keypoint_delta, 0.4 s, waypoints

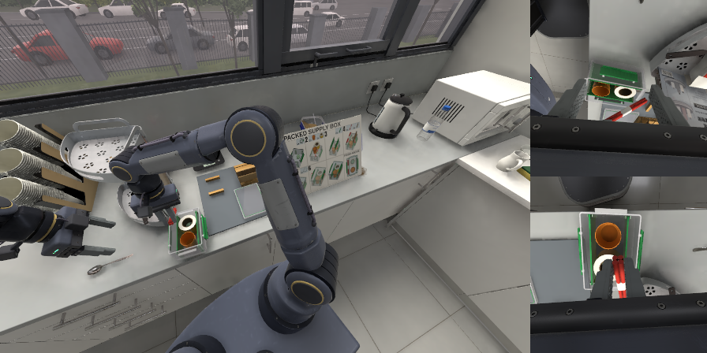R -303 517 268, 3 99 -13, -90 -3 -43, 14. L -449 502 205, 37 91 20, -48 0 88, 80. Base. Head -35 49. Camera 696, 0 75 66, 100 0 0

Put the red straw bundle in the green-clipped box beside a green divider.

R474496479506497486512499497 L500500500 B500500500
